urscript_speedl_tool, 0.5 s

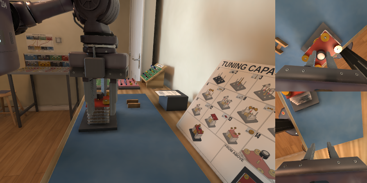R -74 135 312, 0 100 0, 100 0 -5, 38. L -138 177 541, 0 100 0, -68 0 -73, 31. Base. Camera 1148, 1 29 96, 100 -4 0

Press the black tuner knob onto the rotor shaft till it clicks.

speedl(in_tool([0.000, -0.001, -0.001, 0.00, 0.00, 0.00]), a=5) # right
rq_move(167) # right
speedl(in_tool([0.000, 0.000, 0.019, 0.00, 0.00, 0.00]), a=5) # left
rq_move(255) # left
set_base([0.000, 0.000, 0.000])
